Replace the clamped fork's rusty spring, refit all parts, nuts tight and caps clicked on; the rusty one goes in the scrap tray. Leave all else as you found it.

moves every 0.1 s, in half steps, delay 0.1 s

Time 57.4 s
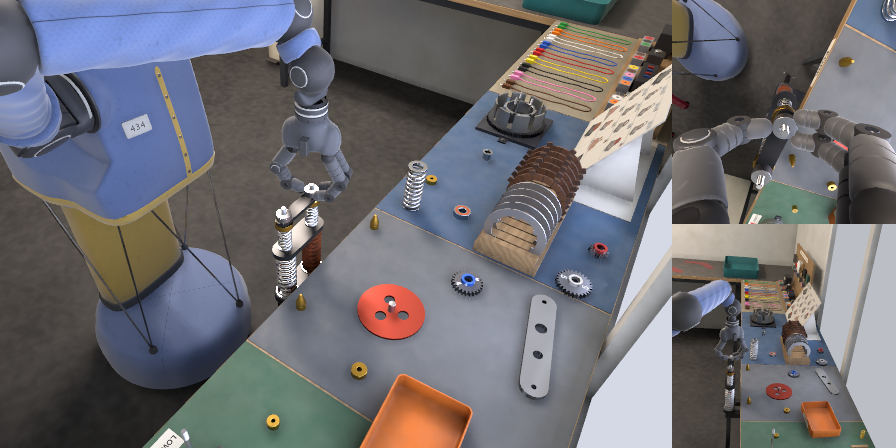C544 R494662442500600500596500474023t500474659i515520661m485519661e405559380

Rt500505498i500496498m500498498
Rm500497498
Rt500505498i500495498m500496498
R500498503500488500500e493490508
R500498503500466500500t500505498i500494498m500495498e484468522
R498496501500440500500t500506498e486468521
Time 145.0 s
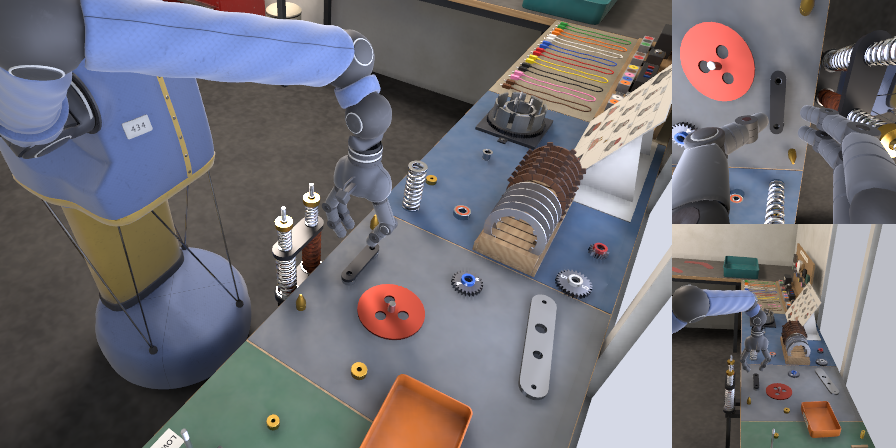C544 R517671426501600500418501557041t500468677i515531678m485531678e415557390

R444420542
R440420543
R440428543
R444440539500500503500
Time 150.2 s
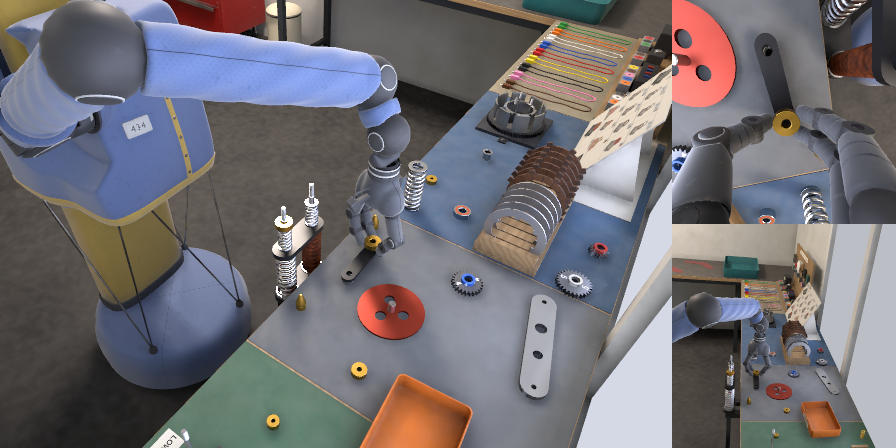C544 R528687432500600500439500579026t500476676i515524678m485524678e430568392

R500502503
R498506501
R498508501
R500508503
R500508503
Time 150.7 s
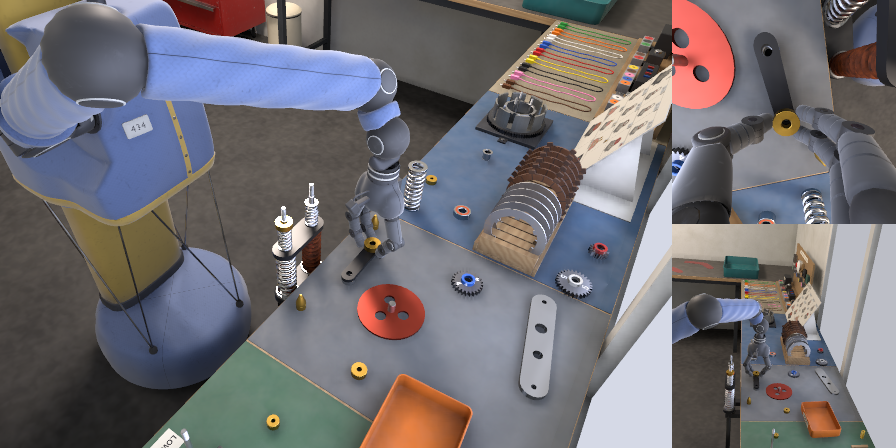C544 R528688432500600500439500579026t500476676i515524678m485524678e430569392

R500506503
R500496503
hold
hold
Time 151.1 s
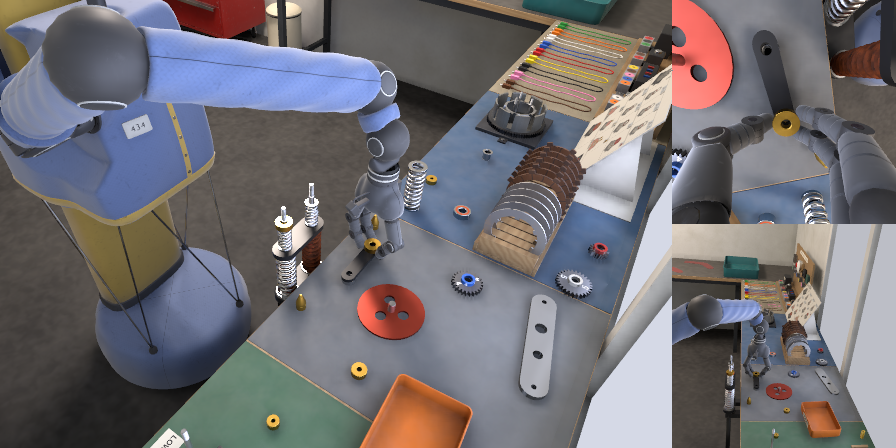C544 R528689432500600500439500579026t500476676i515524678m485523678e431569392

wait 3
Rt500506498i500494499m500495499
Rt500501500i500499500m500499500
Rt500499500i500501500m500501500
Rt500497500i500503500m500503500
Rt500497500i500504500m500504500
Rt500495500i500505500m500506500
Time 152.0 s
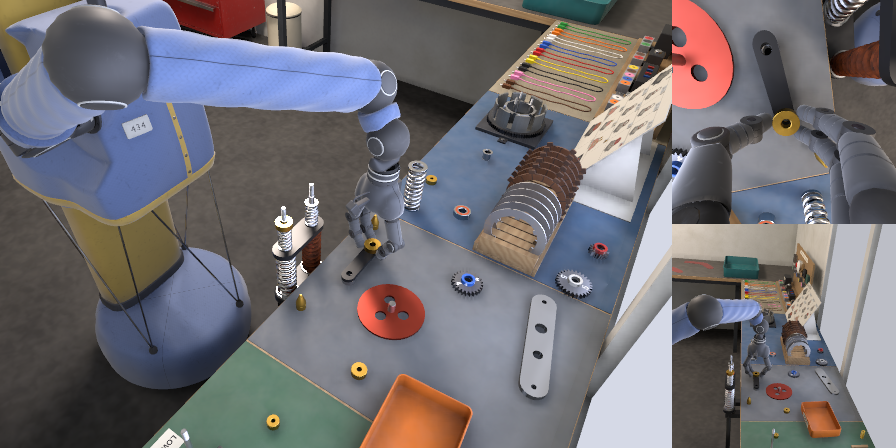C544 R528689432500600500439500579030t500473677i515526678m485525678e431569392

Rt500495500
hold
hold
hold
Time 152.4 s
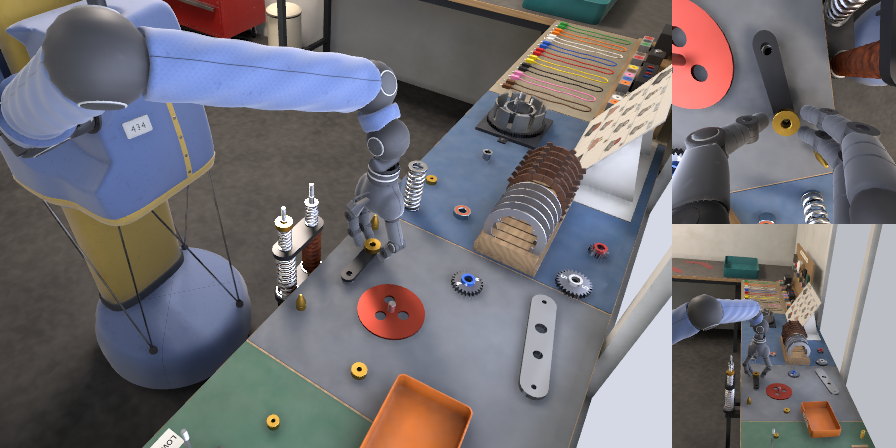C544 R528689432500600500439500579040t500468677i515531678m485531678e431569392

R498492501
R498476501
R497454502502498499500
R492434503
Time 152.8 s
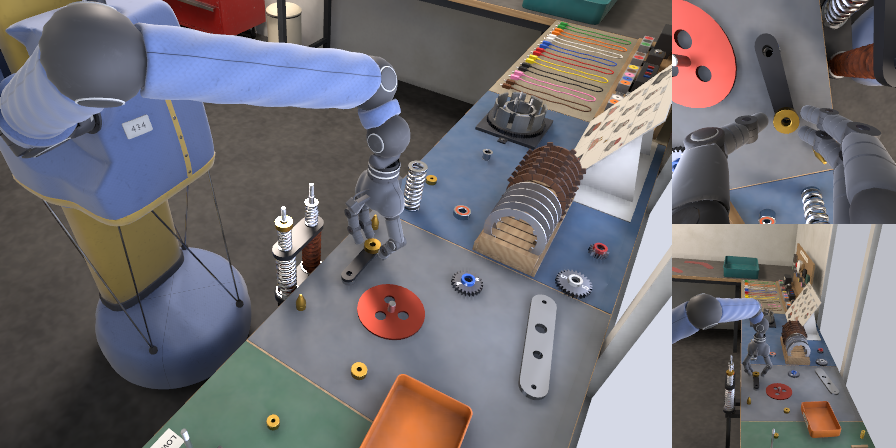C544 R528686432500600500439500579041t500468677i515531678m485531678e430568392

R482422499500496500500
R468418497498494501500e460454507
R451422494498490501500e447452499
R434428489500488500500e433458487
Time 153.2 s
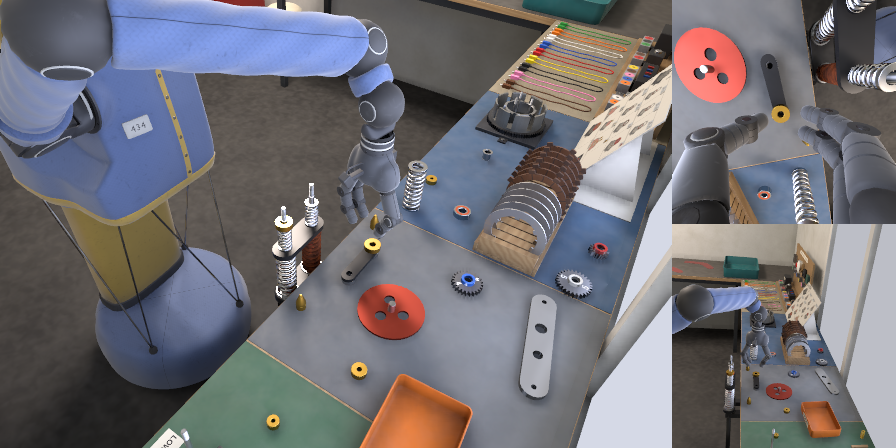C544 R522669431500600500436500577041t500468677i515531678m485531678e422559393

R422434483500484500500
R417436482498484501500
R416438485500484503500
R415438486500484503500
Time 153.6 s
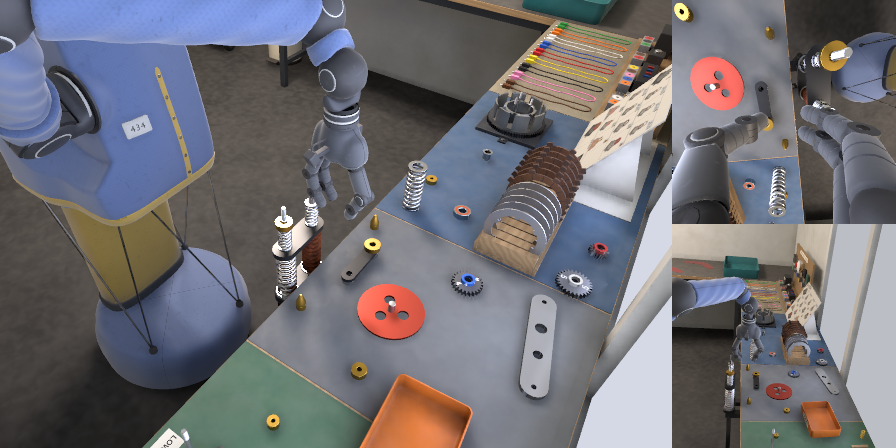C544 R505655427501600500428501569041t500468677i515531678m485531678e404550389

R416444485500484503500e416472485
R421452484501484502500e420476487
R432482489501486502500
R454530492500490503500
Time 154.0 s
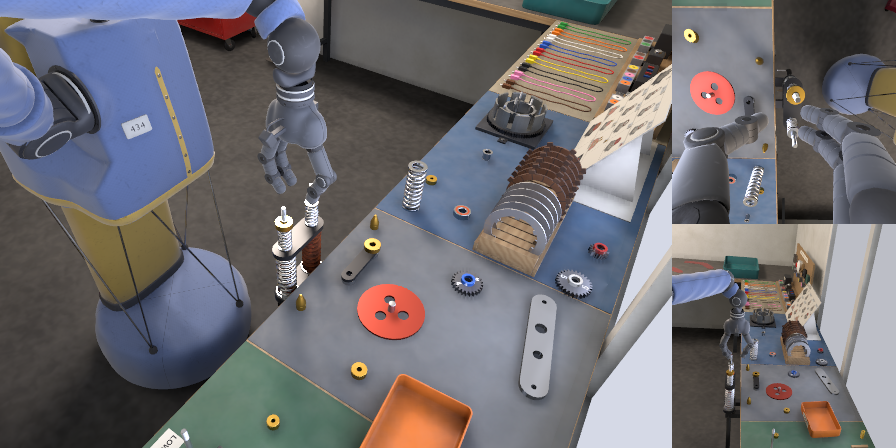C544 R487644424502600500420501560041t500468677i515531678m485531678e385544385

R476568495500494503500
R493582500
R498574504e519532476
R498550504
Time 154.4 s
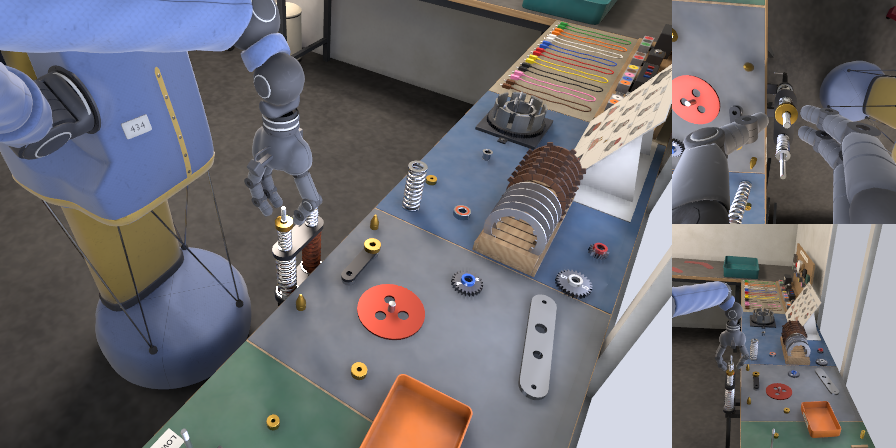C544 R482659422500600500417500556041t500468677i515531678m485531678e383550378

R498528504
hold
hold
R500498503
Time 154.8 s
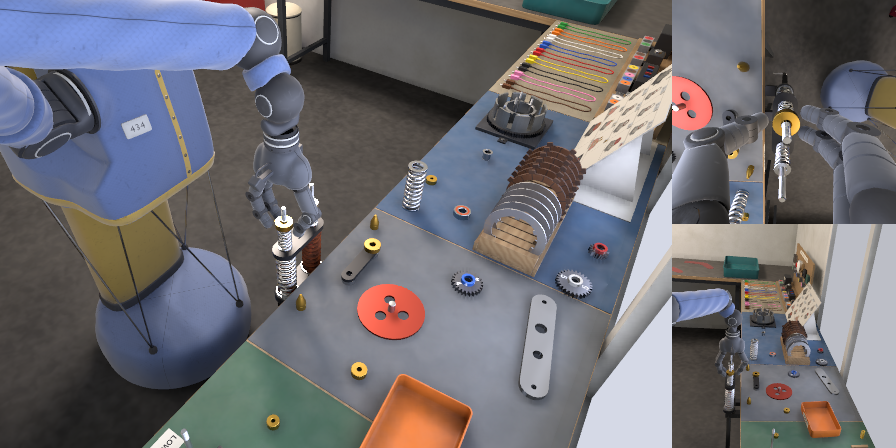C544 R482665423500600500418500557041t500468677i515531678m485531678e385553376

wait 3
Rt500505500i500494500m500495500
hold
Rt500505500m500495500
Rt500505500i500494500m500495500
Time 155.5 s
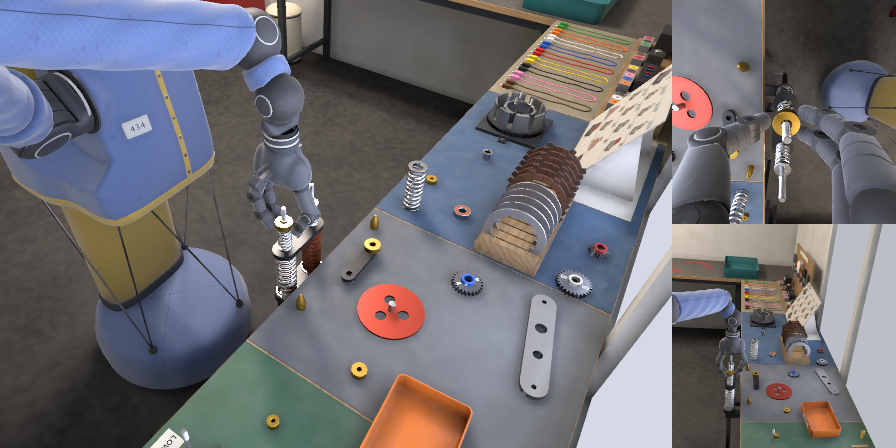C544 R482665423500600500417500557033t500472677i515527678m485527678e385553376

Rt500505500i500494500m500495500
Rt500501500i500499500m500499500
Rt500504499i500497499m500497499
Rt500508497i500493497m500494498
Rt500512495i500490496m500491497
Rt500511496
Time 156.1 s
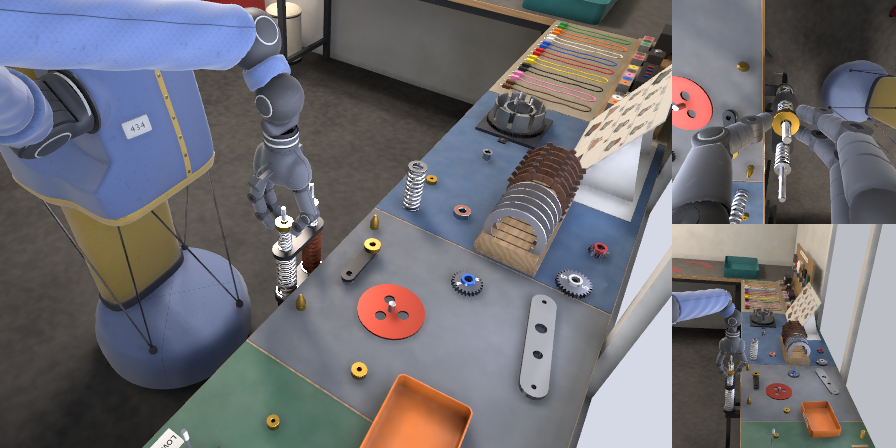C544 R482665423500600500417500557027t500474677i515524679m485525678e385553376

R500490503t500511496i500490497m500491497
R500476503
R500456503
R500436503
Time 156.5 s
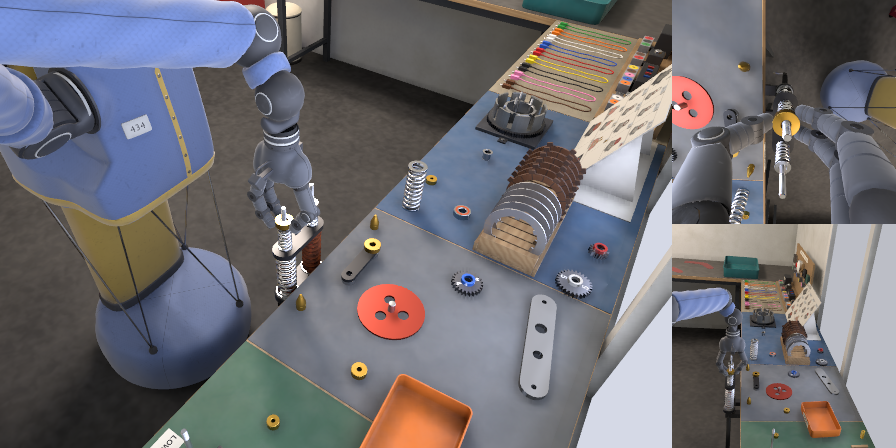C544 R482663423500600500417500556026t500476676i515524678m485524678e384552376

R504424502499498498500e484468525
R514424502500496500500e491466532
R532450496498492501500
R554496489498486501500
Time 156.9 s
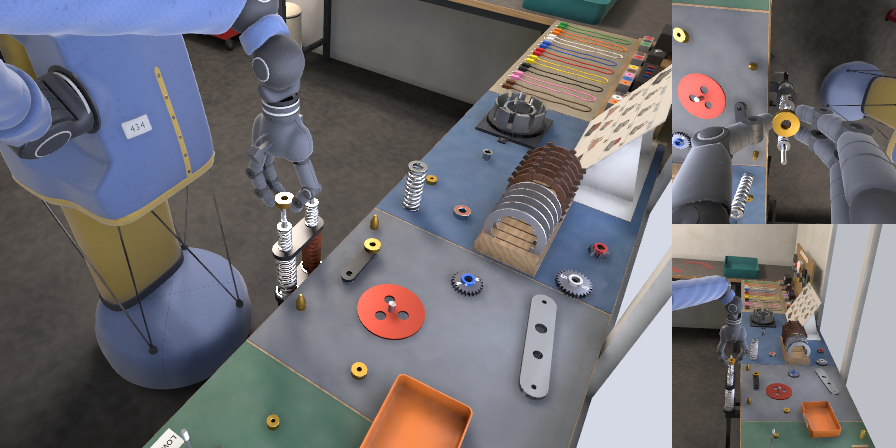C544 R484648422501600500417500555026t500475676i515524678m485524678e381545382

R569532486500482500500
R575552484500480500500
R575556484499478498500e570526510
R572562486499480498500e569528509
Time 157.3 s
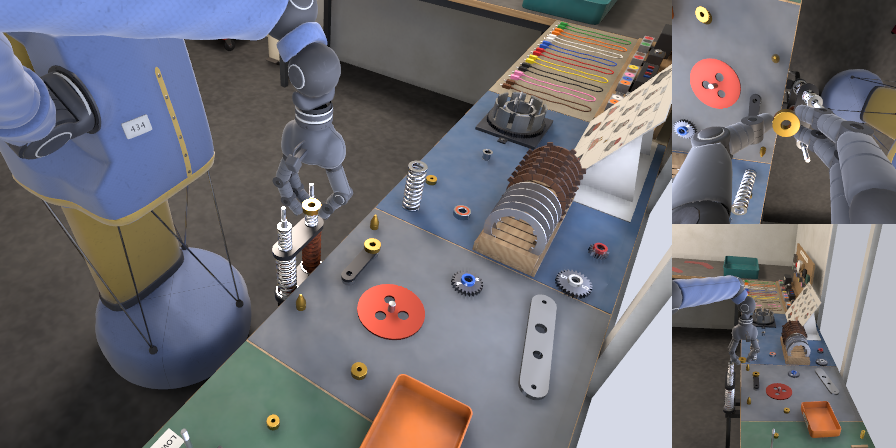C544 R498653419500600501410499544026t500475676i515523678m485524678e394547385

R563570488499482498500e566538501
R552580489499486498500e557544493
R537586492498490497500e548548487
R522584496498494497500e538548481
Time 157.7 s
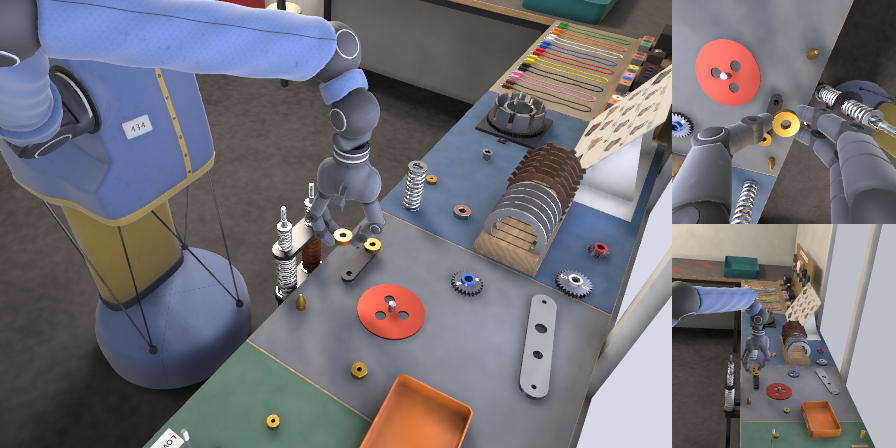C544 R512669415499600500405499531026t500475676i515523678m485524678e408554387

R510572500500496497500e527542480
R502552503
R498528504
R498510504
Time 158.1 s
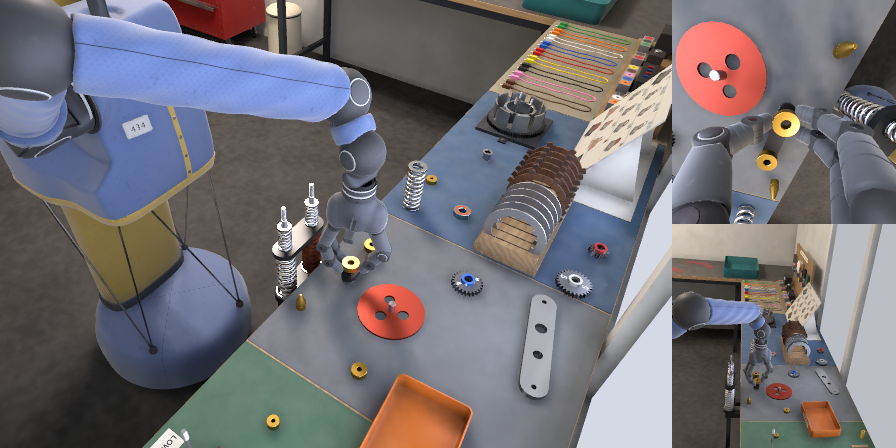C544 R515685414500600500404500528026t500475676i515523678m485524678e414562384

hold
hold
hold
R498500501
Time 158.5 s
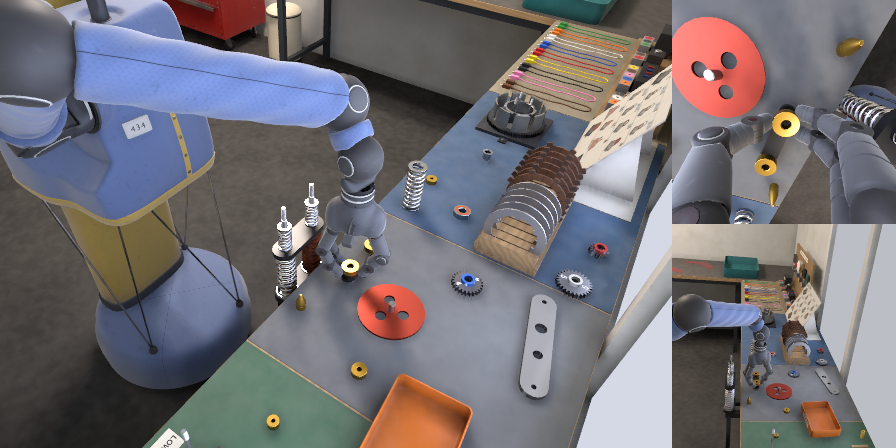C544 R515687414501600500404500528026t500475676i515523678m485524678e415563383

R499504498498500501500
R499508498
R500508503
R500506503
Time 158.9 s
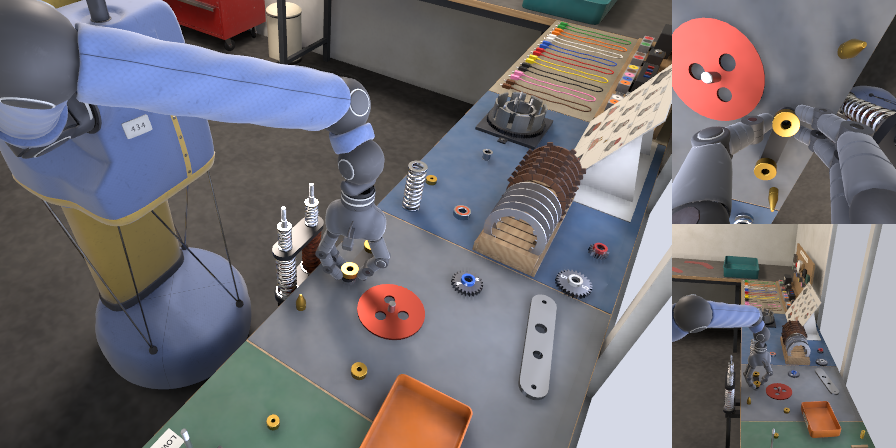C544 R515688414500600500404500528026t500475676i515523678m485524678e415564383

R498506501
hold
R500496503
hold
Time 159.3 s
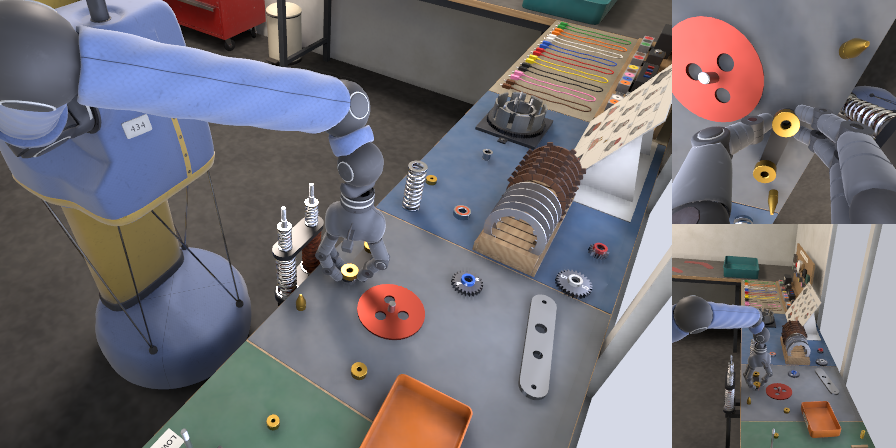C544 R515689414500600500404500528026t500475676i515523678m485524677e416565383

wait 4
Rt500507498i500494499m500494499
Rt500502500i500499500m500499500
Rt500499500i500501500m500501500
Rt500498500i500502500m500502500
Rt500497500i500503500m500503500
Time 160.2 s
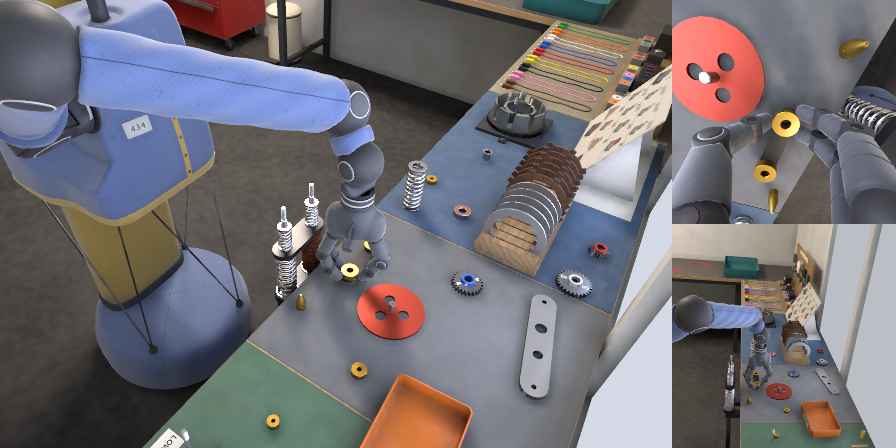C544 R515689414500600500404500528029t500474676i515525678m485525678e416565383

Rt500495500i500506500m500505500
Rt500495500m500505500
Rm500503500
hold
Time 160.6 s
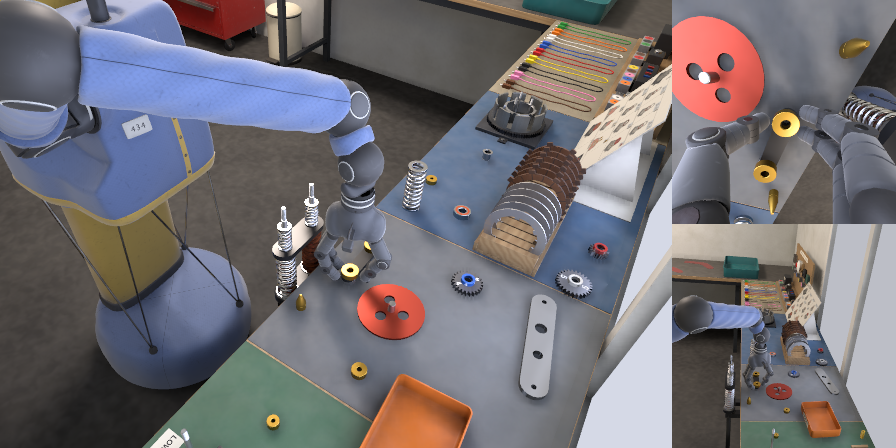C544 R515689414500600500404500528039t500469677i515530678m485530678e416565383

hold
R500494503
R500480503
R498460504
R496438508
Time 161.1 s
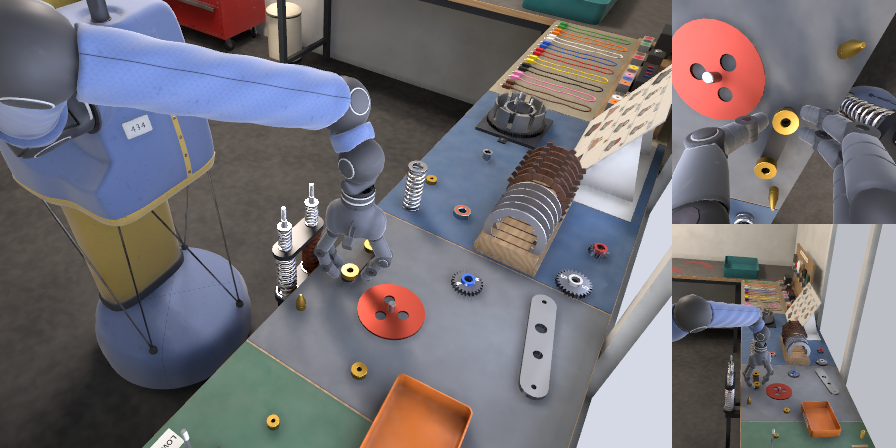C544 R515686414500600500404500528040t500468677i515531678m485531678e415564383

R492420513500504500500
R484416522500508500500e477460520
R477416532498510501500
R467420547498514501500
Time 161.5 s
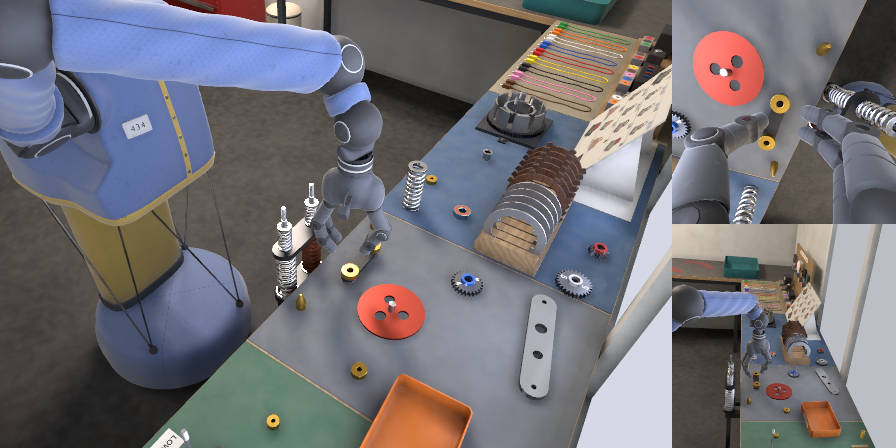C544 R513670417501600500405501532040t500468677i515531678m485531678e410556386

R460426557500518500500
R454426562501520502500
R455428563501520502500e470468517
R458436561501518502500e473468520
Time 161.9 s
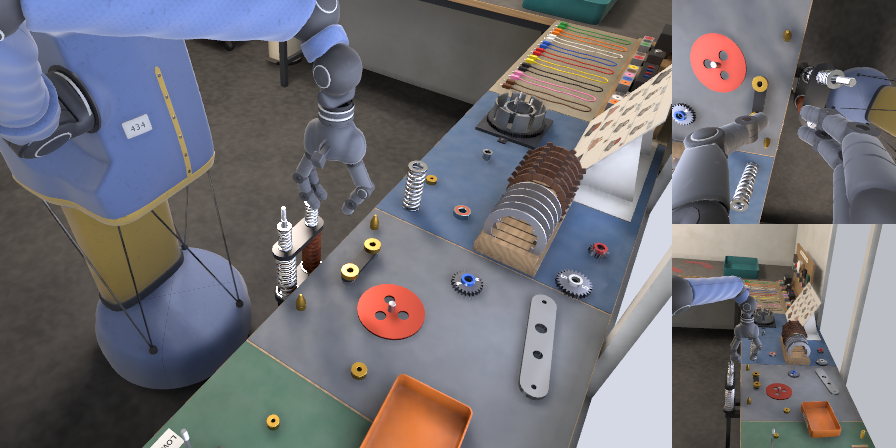C544 R504653429501600499411501545040t500468677i515531678m485531678e402548389

R460450557501518502500e472468523
R466492548501516502500e487488510
R476536535501510502500e508514487
R489574516501504502500e524536472
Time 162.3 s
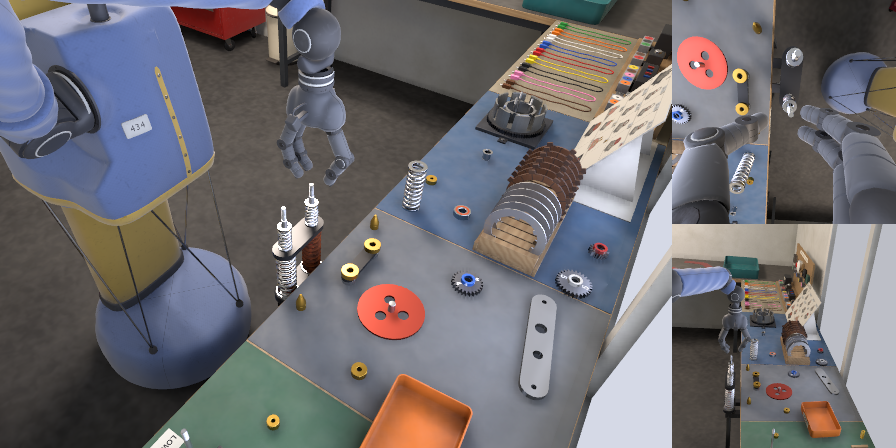C544 R496648441501600499417501555040t500468677i515531678m485531678e396541394

R496592505e533546468
R500588503e532546469
R500574503e528540474
R498556504
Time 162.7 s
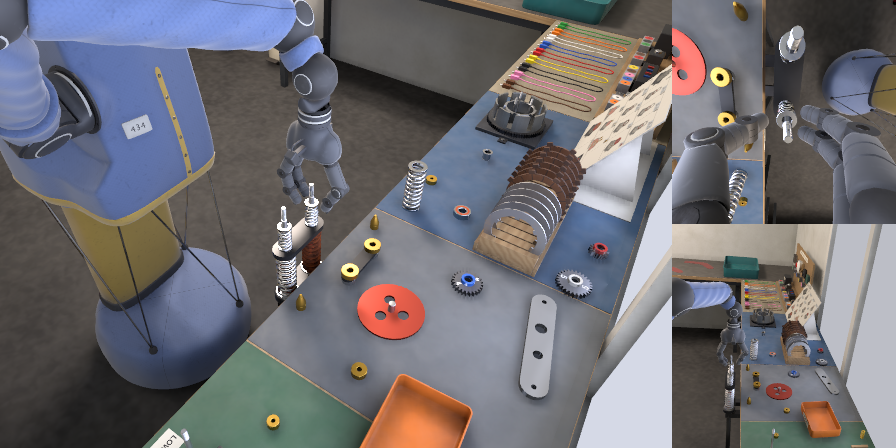C544 R495667441500600500417500556040t500468677i515531678m485531678e403549388

R497534502
R498514501
hold
hold
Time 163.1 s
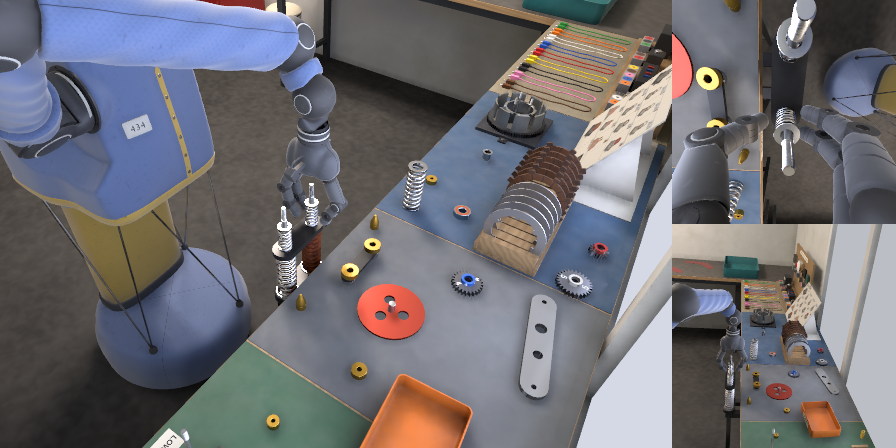C544 R495674441500600500417500556040t500468677i515531678m485531678e406554385

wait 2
Rt500505500i500494500m500495500
hold
Rt500505500i500494500m500495500
Rt500505500i500494500m500495500
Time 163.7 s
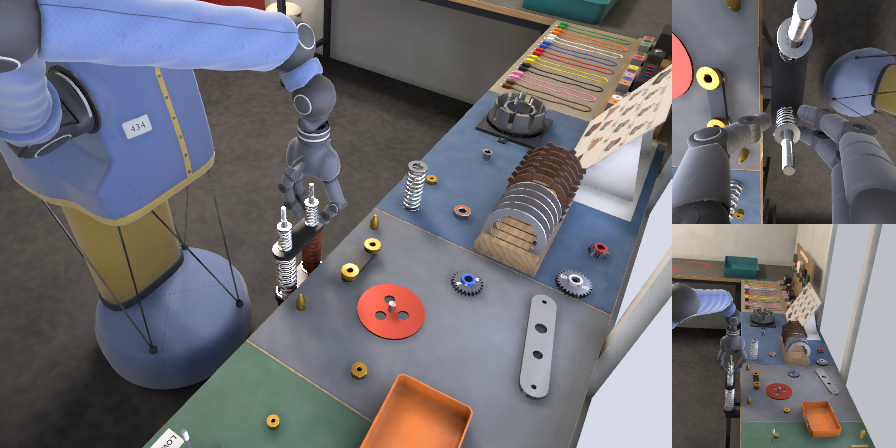C544 R495674441500600500417500556032t500472676i515526678m485527678e406554385

Rt500505500i500494500m500495500
Rt500505500i500494500m500495500
Rt500505500i500494500m500495500
Rt500505500i500494500m500495500
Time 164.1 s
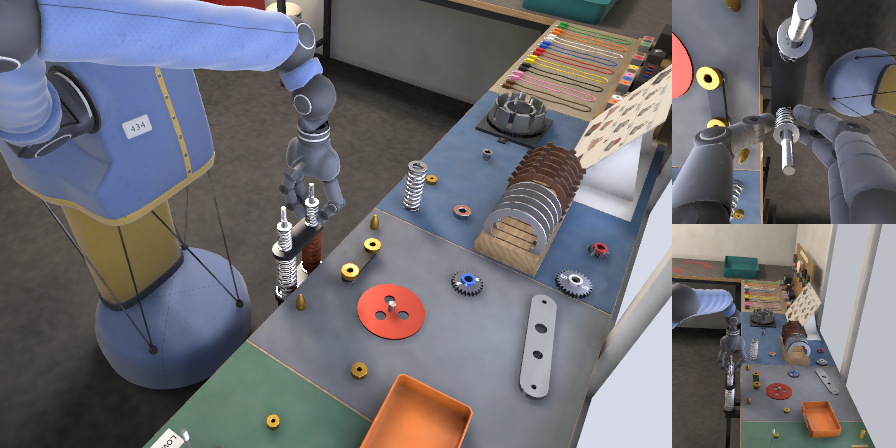C544 R495674441500600500417500556021t500477676i515520679m485521678e406554385

Rt500499500i500499499m500499500
Rt500504498i500496498m500497499
Rt500508497i500493497m500494498
Rt500513495i500490496m500491496
R500492503m500492497
R500480503i500490497m500492497
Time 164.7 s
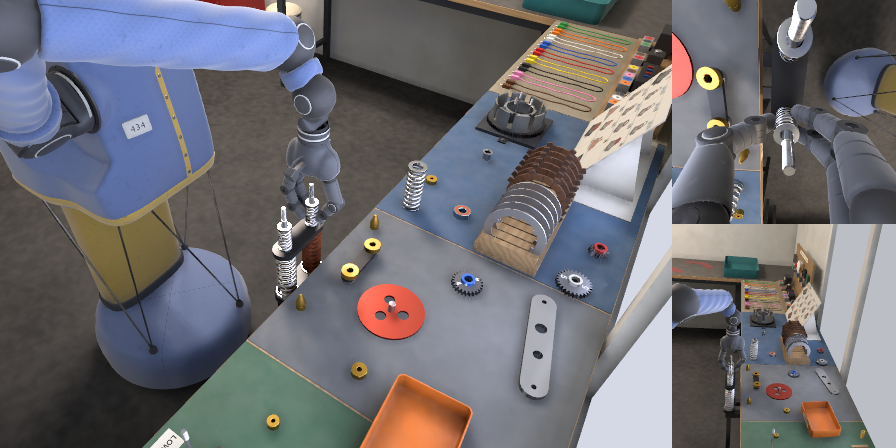C544 R495674441500600500417500556017t500479676i515518678m485519678e406554385

R498460504t500511496
R498436504
R500422503e475464524
R501418504
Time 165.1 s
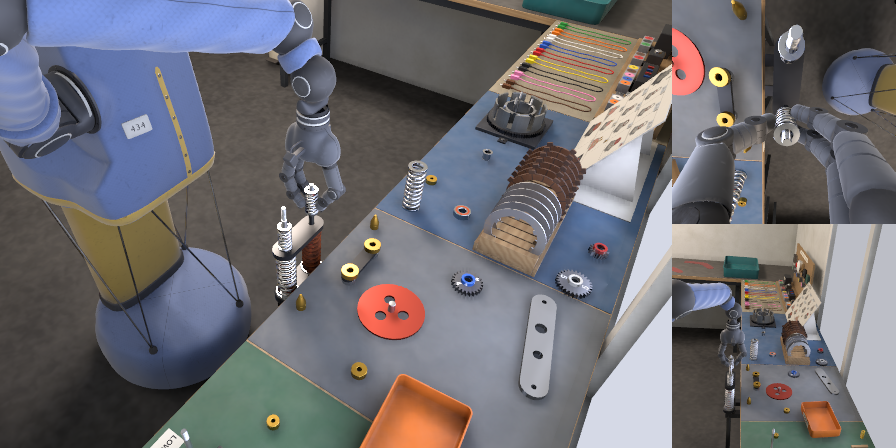C544 R495664441500600500417500556017t500479676i515518678m485519678e402551387

R501414504
R500414503
R508420501e484466532
R531442502
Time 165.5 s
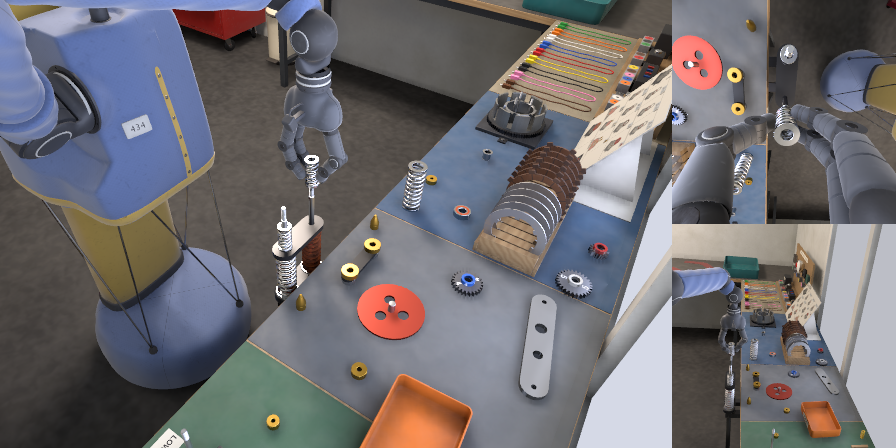C544 R495645441500600500417500556017t500479676i515518678m485519678e396542392

R554468499
R572512496
R580542493
R581554495e573532518
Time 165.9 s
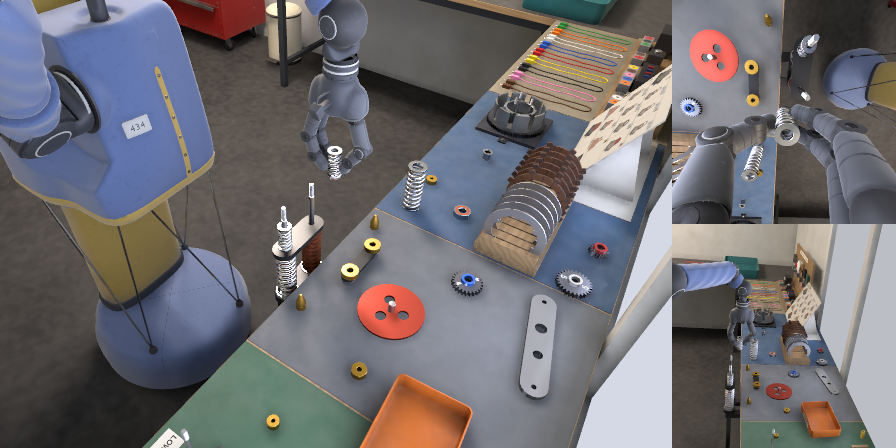C544 R508643440499600500417499556017t500479676i515518678m485519678e403540400

R582556496e574534519
R580554497
R582556496
R584558495
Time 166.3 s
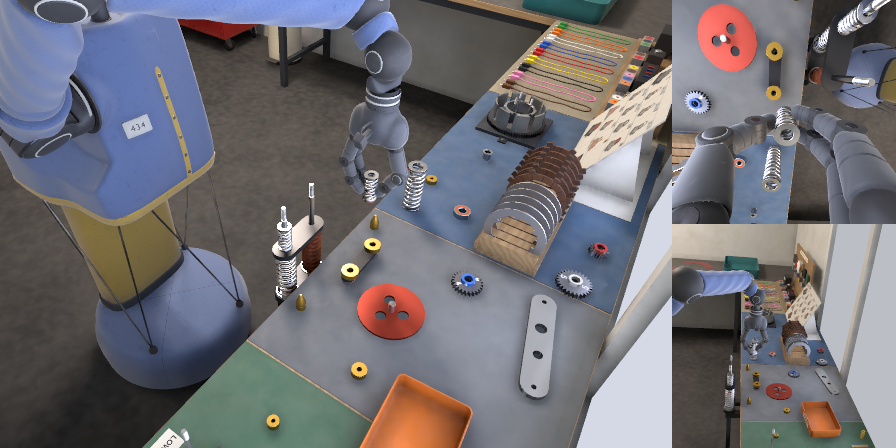C544 R526655438499600500417499556017t500479676i515518678m485519678e420547405

R584560495
R576564495
R565568497e560552517
R543576498e549552506
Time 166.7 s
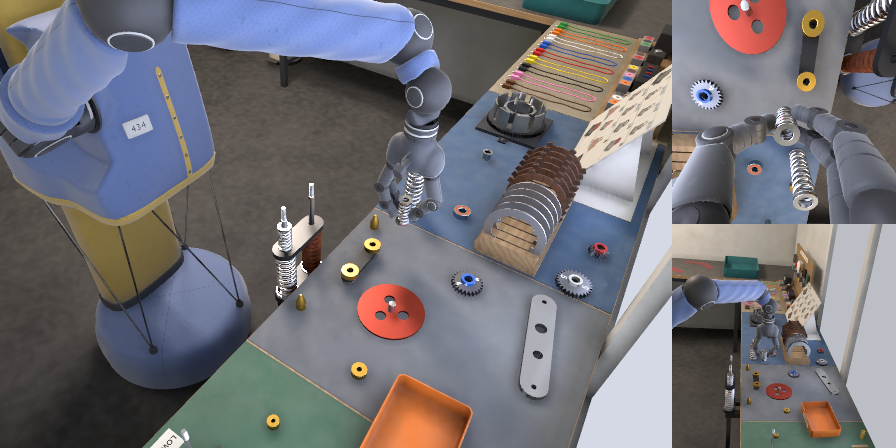C544 R544669437499600500417499556017t500479676i515518678m485519678e436558410

R524574499e536550491
R508558501e522538486
R500536503
R498514504
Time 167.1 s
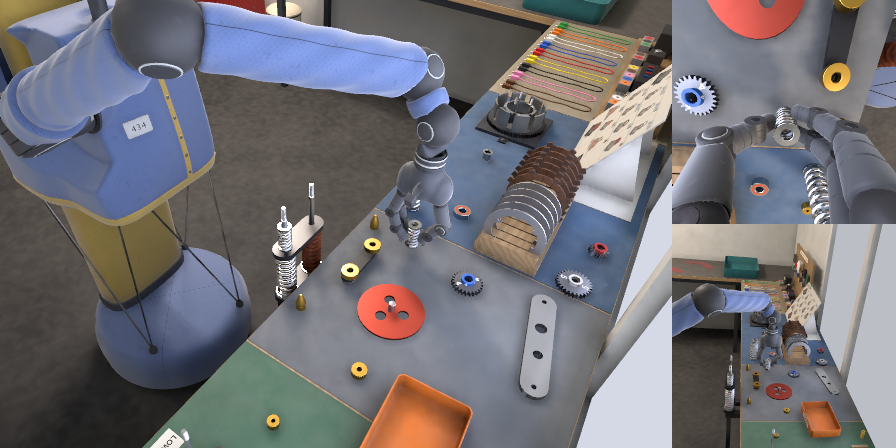C544 R549684436499600500417500556017t500479676i515518678m485519678e444567410

R500500503
hold
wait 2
R498500501498502501500
hold
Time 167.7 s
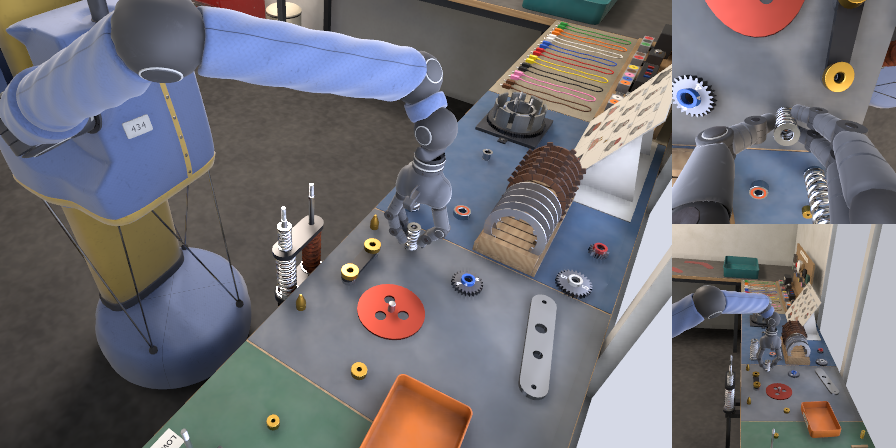C544 R549685436500600500417500556017t500479676i515518678m485519678e444568409

R498500501500500503500
R497502500498500504500
R498504501
R498506504500500503500
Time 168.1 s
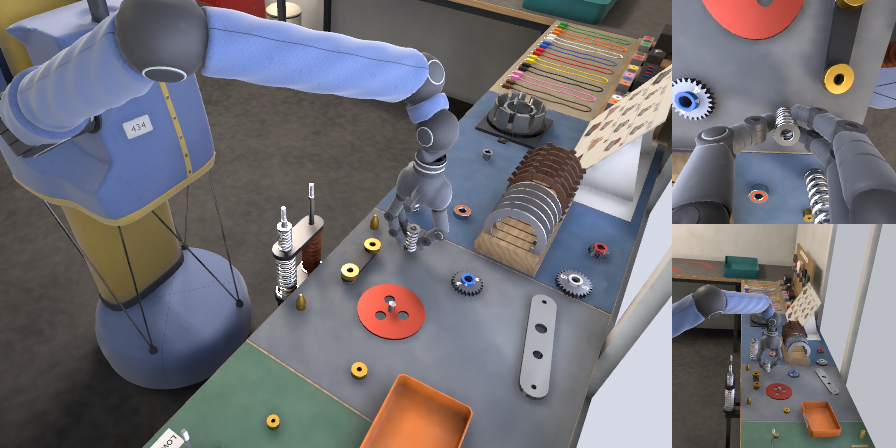C544 R549686436498600499418499557017t500479676i515518678m485519678e446568411

R498506501
R500508503
R500506503
R498504504
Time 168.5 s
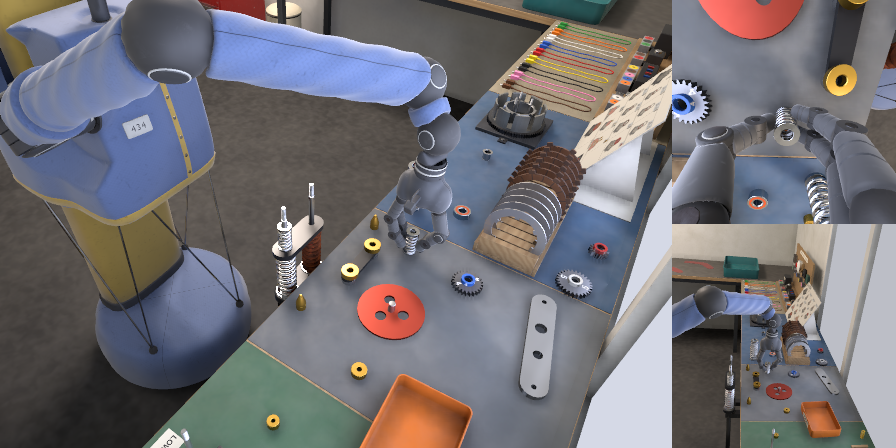C544 R549688436497600499418498557017t500479676i515518678m485519678e447570411

R500496503
R500496503
hold
hold
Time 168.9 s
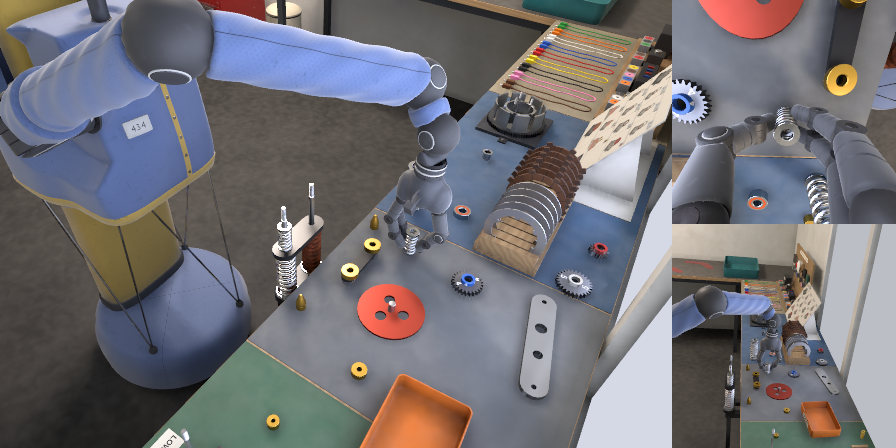C544 R549688436497600499418498557017t500479676i515518678m485519678e447570411

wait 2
Rt500505498i500495498m500496499
Rt500501500i500499500m500499500
Rt500498500i500502500m500501500
Rt500497500i500503500m500503500
Rt500496500i500504500m500504500
Rt500494500i500508500m500507500
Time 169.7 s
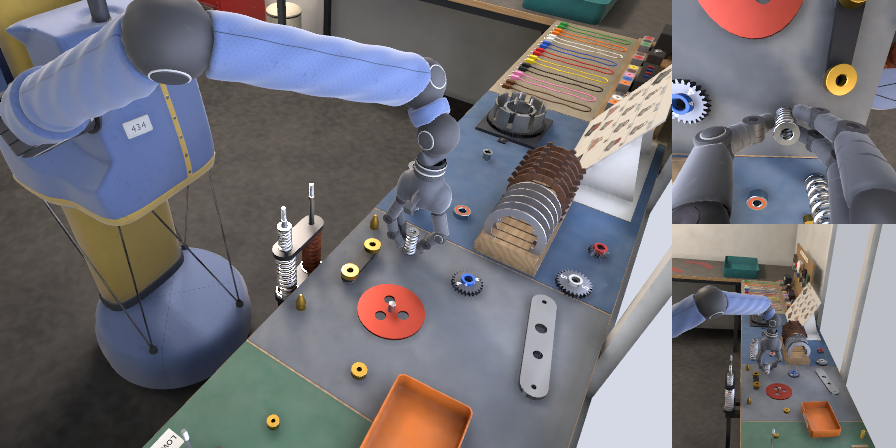C544 R549688436497600499418498557022t500477676i515521679m485521678e447570411

hold
hold
Ri500501499
hold
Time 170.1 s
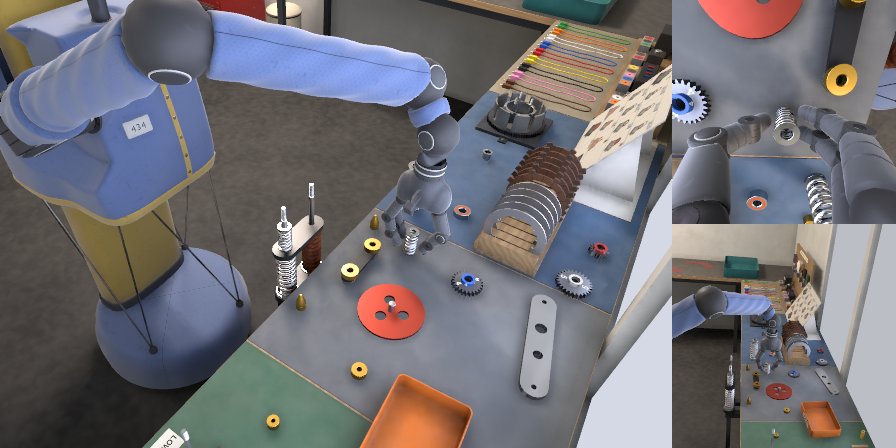C544 R549688436497600499418498557034t500471676i515528678m485527678e447570411

R500488503
R500472503
R498450504
R497428502
R487414500
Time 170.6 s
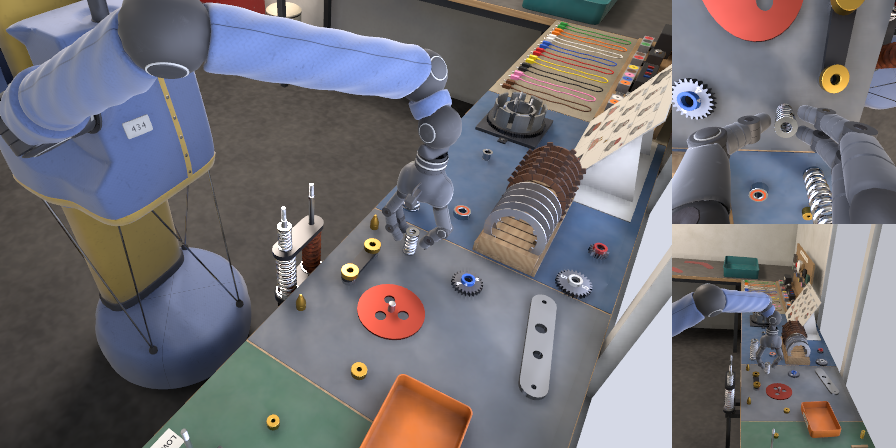C544 R549683436497600499418498557034t500471676i515527678m485527678e445567412

R472416496
R448424491500500500500
R423438487e429454465
R408448484500500500500e418458454
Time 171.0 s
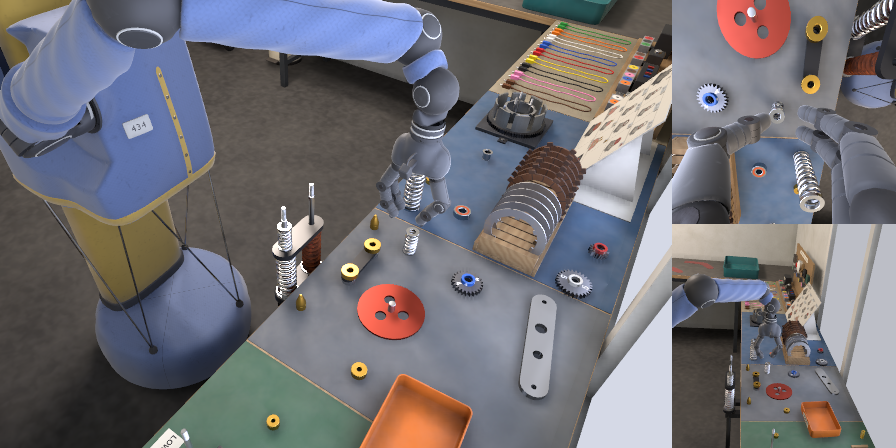C544 R542665435497600499418499557034t500471676i515527678m485528678e436557412

R401452484500500500500e415464449
R402458483500500500500e416470451
R402456483e413472453
R401456484501500502500e412476459
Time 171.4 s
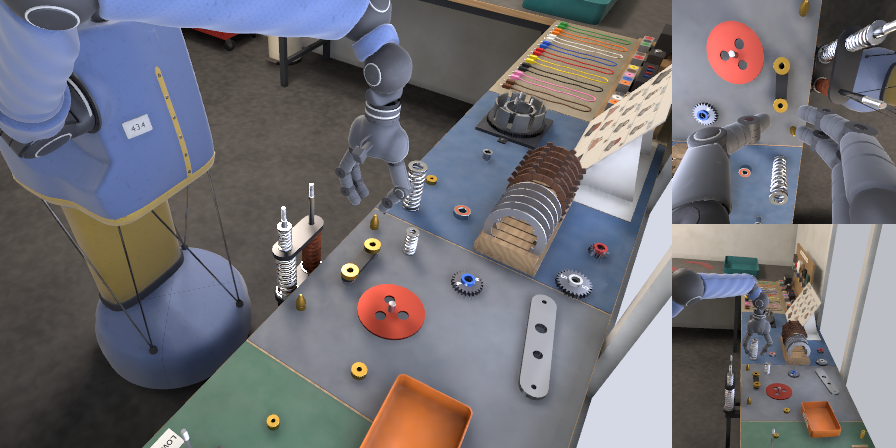C544 R521654430499600499418500557034t500471676i515527678m485528678e416547401

R400456483e408478461
R400458483501500502500e408482464
R401458484e408484467
R409480485501500502500e421496464
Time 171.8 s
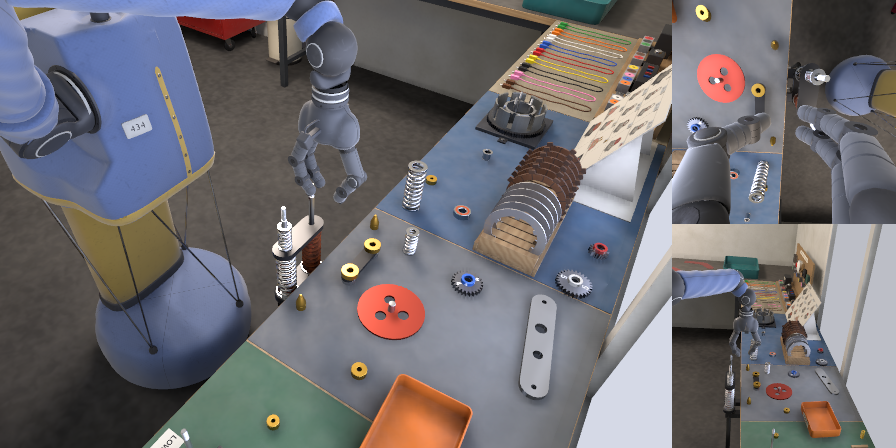C544 R499645426500600499418501557034t500471676i515527678m485528678e394542392

R426518488e443514457
R451558491e475530456
R479588498e507542460
R497596502e525546464
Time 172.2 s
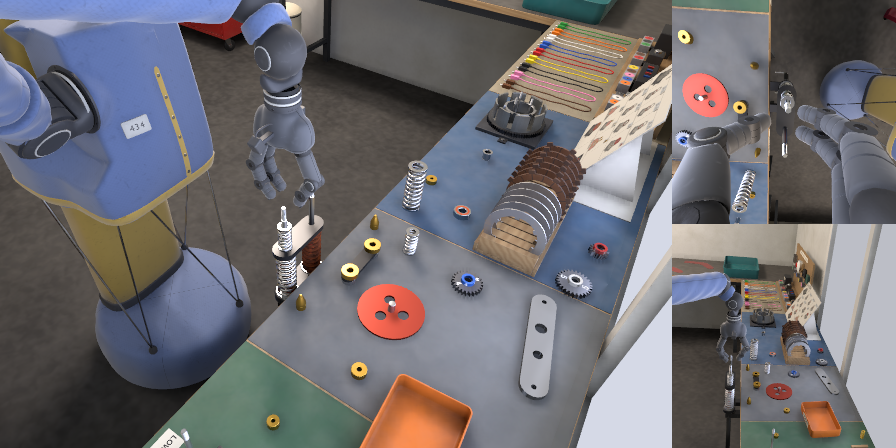C544 R483649423501600500418500557034t500471676i515527678m485528678e381544383

R500594503500500500500e530544467
R500576503
R497556502
R498530504
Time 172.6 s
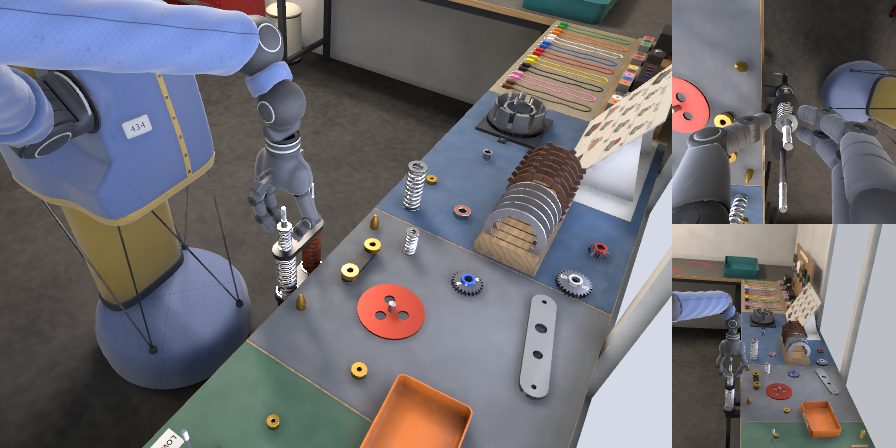C544 R482669423500600500418500557034t500471676i515527678m485528678e387553376

R500510503
hold
hold
hold
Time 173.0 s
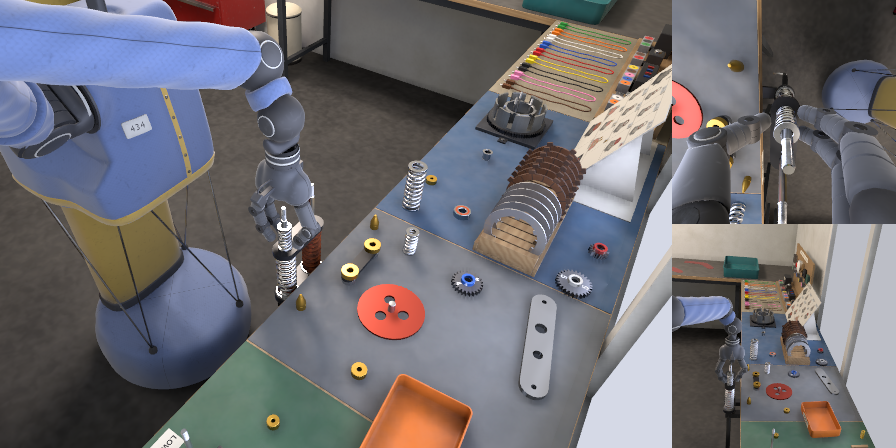C544 R482674423500600500418500557034t500471676i515527678m485528678e388555375

hold
Rt500504500i500496500m500495500
hold
Rt500504500m500495500
Rt500504500i500496500m500495500
Rt500504500i500496500m500495500
Rt500504500i500496500m500495500
